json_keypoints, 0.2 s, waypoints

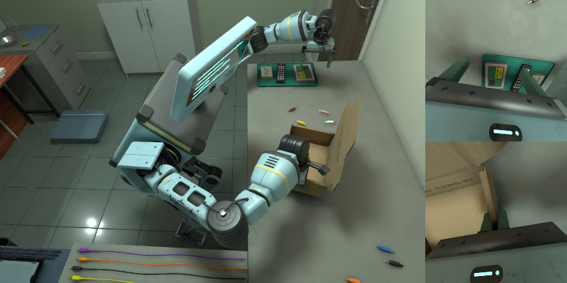R 585 -120 69, 28 -2 -96, -9 -100 -1, 8. L 567 500 154, -1 1 -100, -99 -10 1, 110. Base. Camera 498 -666 927, -26 60 -76, 95 29 -9
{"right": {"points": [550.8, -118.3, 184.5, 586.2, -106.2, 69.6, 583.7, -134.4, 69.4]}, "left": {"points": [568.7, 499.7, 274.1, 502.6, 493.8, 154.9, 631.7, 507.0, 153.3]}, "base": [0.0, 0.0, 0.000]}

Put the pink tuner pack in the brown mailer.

{"right": {"points": [545.1, -116.5, 188.2, 581.1, -108.5, 73.6, 579.4, -128.4, 73.4]}, "left": {"points": [562.6, 502.1, 276.6, 497.4, 495.8, 156.9, 626.5, 509.0, 156.2]}, "base": [-35.9, 4.9, 0.071]}
